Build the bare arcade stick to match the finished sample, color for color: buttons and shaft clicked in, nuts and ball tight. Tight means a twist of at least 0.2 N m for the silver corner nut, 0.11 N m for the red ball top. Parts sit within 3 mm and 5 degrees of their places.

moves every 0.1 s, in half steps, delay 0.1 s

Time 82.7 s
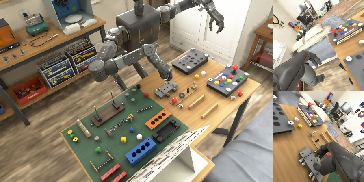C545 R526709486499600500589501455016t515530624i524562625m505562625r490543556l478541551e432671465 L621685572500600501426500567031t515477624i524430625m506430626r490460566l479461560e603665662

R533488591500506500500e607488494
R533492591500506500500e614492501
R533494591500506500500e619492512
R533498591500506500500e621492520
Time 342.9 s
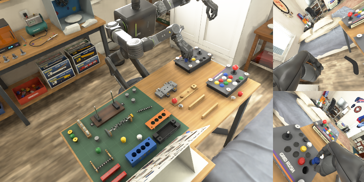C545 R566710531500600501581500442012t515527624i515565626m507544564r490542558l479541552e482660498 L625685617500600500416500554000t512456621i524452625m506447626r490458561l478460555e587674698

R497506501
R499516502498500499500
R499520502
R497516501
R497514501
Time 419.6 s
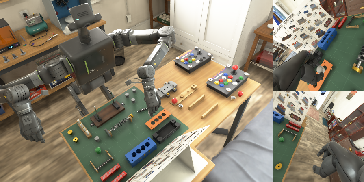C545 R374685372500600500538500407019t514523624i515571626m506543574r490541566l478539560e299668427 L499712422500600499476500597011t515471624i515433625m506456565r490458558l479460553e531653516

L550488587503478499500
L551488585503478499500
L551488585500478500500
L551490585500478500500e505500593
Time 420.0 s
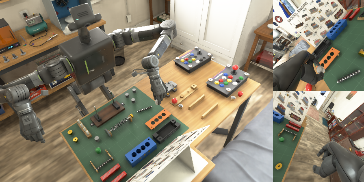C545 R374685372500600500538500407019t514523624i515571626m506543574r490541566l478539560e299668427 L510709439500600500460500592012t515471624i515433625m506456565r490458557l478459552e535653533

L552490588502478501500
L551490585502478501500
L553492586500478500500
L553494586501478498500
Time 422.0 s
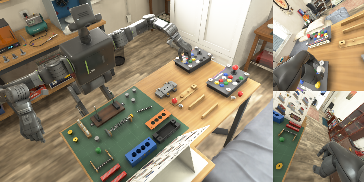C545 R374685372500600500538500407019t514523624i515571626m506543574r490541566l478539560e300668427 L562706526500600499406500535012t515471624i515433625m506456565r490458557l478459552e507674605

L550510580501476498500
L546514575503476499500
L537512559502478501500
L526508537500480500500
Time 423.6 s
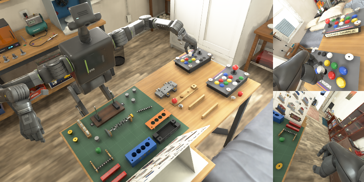C545 R374685372500600500538500407019t514523624i515571626m506543574r490541566l478539560e299667427 L576710547500600500400500510012t515471624i515433626m506456565r490457557l478458552e501676609

L500508500
L500516500
L500520500
L500518500
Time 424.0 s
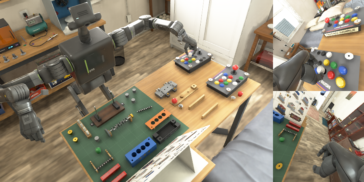C545 R374685372500600500538500407019t514523624i515571626m506543574r490541566l478539560e299667427 L576712547500600500401500510012t515471624i515433626m506456565r490457557l478458552e501676609

L500516500e497508501
L500514500
L499512497
L499508497
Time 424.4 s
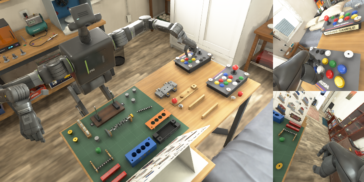C545 R374685372500600500538500407019t514523624i515571626m506543574r490541566l478539560e299668427 L576716548500600500400500510012t515471624i515433626m506456565r490457557l478458552e500677610

hold
hold
L501500498
hold
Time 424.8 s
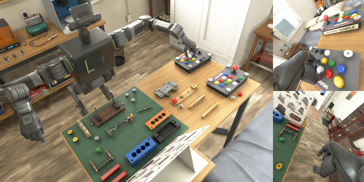C545 R374685372500600500538500407019t514523624i515571626m506543574r490541566l478539560e299668427 L576717547500600500400500510012t515471624i515433626m506456565r490457557l478458552e500677610

hold
Lt500497499i501504499
Lt500499500i500500501
Lt500501500i500499500
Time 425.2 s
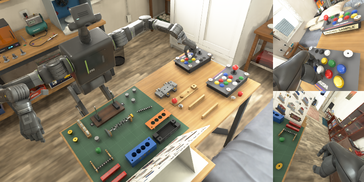C545 R374685372500600500538500407019t514523624i515571626m506543574r490541566l478539560e299668427 L576717547500600500400500510012t515472624i515433626m506456565r490457557l478458552e500677610

Lt500502500i500499500
Lt500503500i500498499
Lt500503500i500497500
Lt500503500m500501502r500500502l500500501
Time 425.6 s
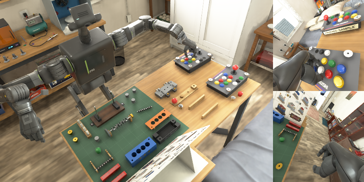C545 R374685372500600500538500407019t514523624i515571626m506543574r490541566l478539560e299668427 L576717547500600500400500510016t514474624i515431626m506456565r490457557l478458552e500677610

Li500499500m500501505r500502504l501502503
Lm500500506r500500504l500501502
Lt501501500m500500506r500502506l501502503
L501494498501500503500m500500502l501502503
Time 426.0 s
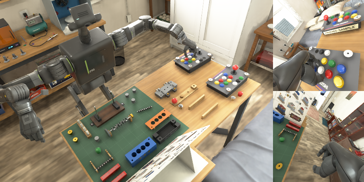C545 R374685372500600500538500407019t514523624i515571626m506543574r490541566l478539560e299668427 L576717547500600500400500510019t514476624i515429626m506456570r490458561l478460555e500677610

L503484499501500506500m500500502
L500476500501500513500m500500502l500500502
L494472501503500521500r500500501
L488474499503500528500
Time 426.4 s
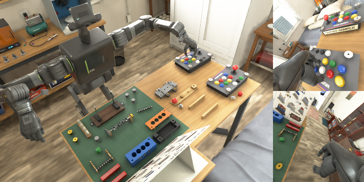C545 R374685372500600500538500407019t514523624i515571626m506543574r490541566l478539560e299668427 L575714548494600500401494510019t515477624i515429626m506457573r490460565l479462558e501676609

L481484499503500528500l500500501
L481498499503500521500
L487512501502500511500
L496518499
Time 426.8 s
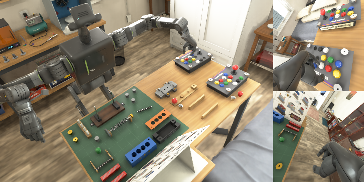C545 R374685372500600500538500407019t514523624i515571626m506543574r490541566l478539560e299668427 L571711548477597502403477510019t515477624i515429626m506457574r490460566l478461559e505674606

L498518499
L498516499
L498518499
L500518500
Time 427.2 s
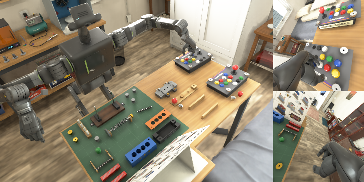C545 R374685372501600500538500407019t514523624i515571626m506543574r490541566l478539560e299668427 L571714548478598502403478510018t515477624i515430625m506457574r490460566l478461559e505674606

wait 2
Li500497501
Li500496501
L496514499
L497500501i500495501
L497486501
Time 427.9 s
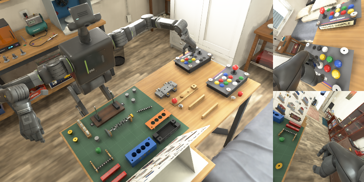C545 R373685372501600500538500407019t514523624i515571626m506543574r490541566l478539560e299668427 L571714548479598502403479510018t515477624i515431625m506457574r490460566l478461559e505674607

L500474500i500496501
L500468500i499500500
L498476499i500502500
L499490497
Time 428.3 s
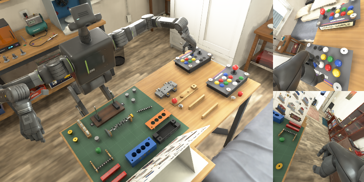C545 R374685372500600500538500407019t514523624i515571626m506543574r490541566l478539560e299668427 L571710548477597502403477510020t515477624i515427626m506457574r490460566l478461559e506673606

hold
hold
hold
B500496500
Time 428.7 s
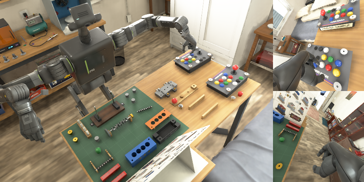C545 R374685372500600500538500407019t514523624i515571626m506543574r490541566l478539560e299668427 L571709548477597502403477510019t515477624i515428626m506457574r490460566l478461559e506673606

B498484498
B497470497
L490490493 B497464497
B497470497
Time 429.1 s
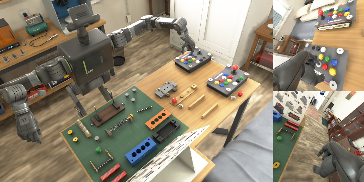C545 R369684370500600499538499407019t514523624i515571626m506543574r490541566l478539560e293668424 L566710544476597502403476510019t515477624i515428626m506457574r490460566l478461559e501673602

B498484498
R513492506499500502500
hold
R509496504
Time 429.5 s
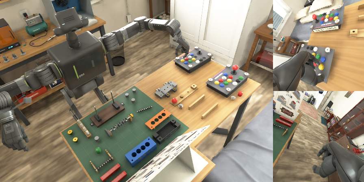C545 R359685364501600500537500407019t514523624i515571626m506543574r490541566l478539560e286668420 L558708537477597503403477511019t515477624i515429626m506457574r490460566l478461559e494673596

hold
hold
hold
hold
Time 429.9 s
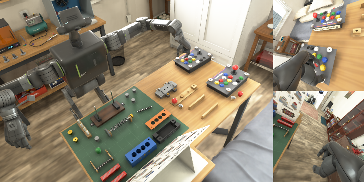C545 R360685365500600500537500407019t514523624i515571626m506543574r490541566l478539560e287668420 L559709538477597503403477511019t515477624i515429626m506457574r490460566l478461559e495673597

hold
hold
hold
L484498477501514498500t500502500i500499500
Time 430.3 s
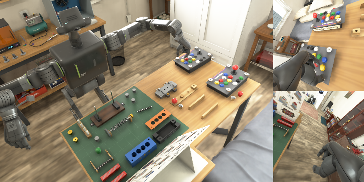C545 R360685365500600500537500407019t514523624i515571626m506543574r490541566l478539560e286668420 L559709538477597502403477511019t515477624i515429626m506457574r490460566l478461559e495673597

L465500455502526497500
L448500434503534495500t500501500
L438500420505534496500
L432498414502534497500
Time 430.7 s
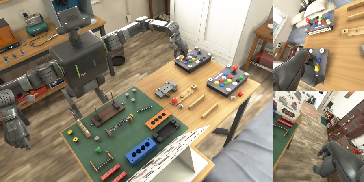C545 R360685365500600500537500407019t514523624i515571626m506543574r490541566l478539560e286668420 L553709531480598507405479525021t515479624i515428626m506457574r490460566l478461559e495673597

L431498412502534497500
L431498412502532497500
L431498412502532497500
L429498412501534496500
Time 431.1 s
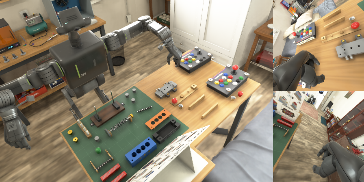C545 R360685365500600500537500407019t514523624i515571626m506543574r490541566l478539560e286668420 L539709514485598514413481546021t515479624i515428626m506457574r490460566l478461559e500670592

L430498413501534496500
L430498413501534496500
L430498413501534496500
L429498412501534496500e548474427
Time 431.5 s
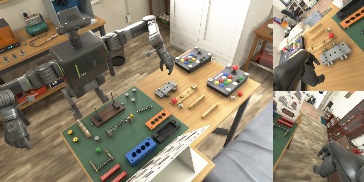C545 R360685365500600500537500407019t514523624i515571626m506543574r490541566l478539560e287668420 L525709496493598517426483565021t515479624i515428626m506457574r490460566l478461559e509666582

Re499494504 L430496413501534496500e544468419
L429496415499534494500e542466415
L429498415498532496500
L431498416498532496500
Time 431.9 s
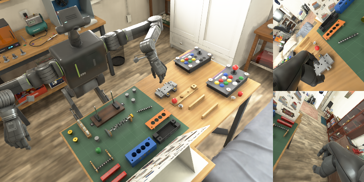C545 R360685364500600500537500407019t514523624i515571626m506543574r490541566l478539560e286667420 L511708479501598519443485581021t515479624i515428626m506457574r490460566l478461559e518660566

L431496416498532496500
L431498416499534494500e519472395
L431498416498534496500
L431498416498534496500
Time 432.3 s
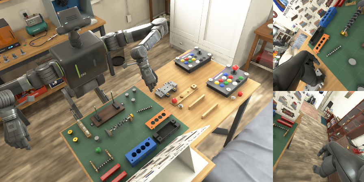C545 R360685364500600500537500407019t514523624i515571626m506543574r490541566l478539560e286668420 L497708461508598517462487592021t515479624i515428626m506457574r490460566l478461559e523655544

L430498418498534496500
L430498418496534495500
L431498419495532497500e485490404
L431500419495532497500e478488406
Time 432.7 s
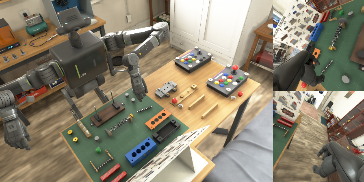C545 R360685364500600500537500407019t514523624i515571626m506543574r490541566l478539560e287668420 L482708444515598513485489598021t515479624i515428626m506457574r490460566l478461559e523652522

L431500419495534497500
L431500419495534497500
L431500419495534497500
L431502419495534497500
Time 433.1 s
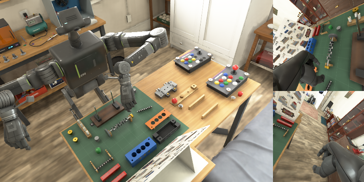C545 R360685364500600500537500407019t514523624i515571626m506543574r490541566l478539560e286668420 L468708426520598507508491599021t515479624i515428626m506457574r490460566l478461559e517651503

L431502419493534496500e459502425
L433502420494532498500
L433502420494532498500
L433506420494534498500
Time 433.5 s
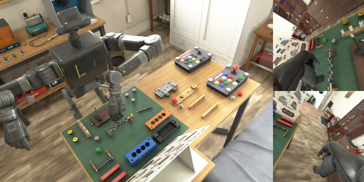C545 R360685364500600500537500407019t514523624i515571626m506543574r490541566l478539560e287667420 L454709409524597499531494595021t515479624i515428626m506457574r490460566l478461559e508652486

L435508421492534497500
L434510418492534497500e439522436
L436510419493534500500e438518442
L440512427493534500500e440534449
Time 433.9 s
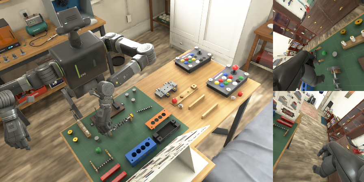C545 R360685364500600500537500407019t514523624i515571626m506543574r490541566l478539560e287668420 L440711392524597490553496585021t515479624i515428626m506457574r490460566l478461559e497656473

L450514438493534500500e448554459
L462514453493532500500e461554472
L475512469493530500500
L488504485494520498500
